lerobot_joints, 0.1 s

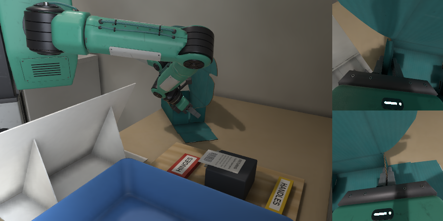R joints 85 22 -124 107 22 -74 120, 616 -95 42, 75 -8 -66, -11 -99 0, 2. L joints 64 35 -87 101 44 -71 66, 627 122 41, 43 -5 -90, -11 -99 1, 25. Torso joints 650. Base. Camera 105 -1077 511, 32 87 -38, 94 -35 0
{"right_j1.pos": 84.9, "right_j2.pos": 22.4, "right_j3.pos": -124.3, "right_j4.pos": 106.8, "right_j5.pos": 21.8, "right_j6.pos": -73.8, "right_j7.pos": 119.7, "right_grip.pos": 2, "left_j1.pos": 64.4, "left_j2.pos": 35.0, "left_j3.pos": -86.9, "left_j4.pos": 101.3, "left_j5.pos": 43.7, "left_j6.pos": -70.8, "left_j7.pos": 66.1, "left_grip.pos": 23, "t1.pos": 650.5, "forward.pos": 0.0, "left.pos": 0.0, "turn_left.pos": 0.0}

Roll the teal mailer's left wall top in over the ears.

{"right_j1.pos": 84.5, "right_j2.pos": 22.1, "right_j3.pos": -124.7, "right_j4.pos": 106.6, "right_j5.pos": 20.2, "right_j6.pos": -75.0, "right_j7.pos": 120.6, "right_grip.pos": 0, "left_j1.pos": 63.5, "left_j2.pos": 34.9, "left_j3.pos": -87.5, "left_j4.pos": 100.0, "left_j5.pos": 42.6, "left_j6.pos": -70.5, "left_j7.pos": 66.1, "left_grip.pos": 13, "t1.pos": 649.8, "forward.pos": 0.0, "left.pos": 0.1, "turn_left.pos": 0.0}
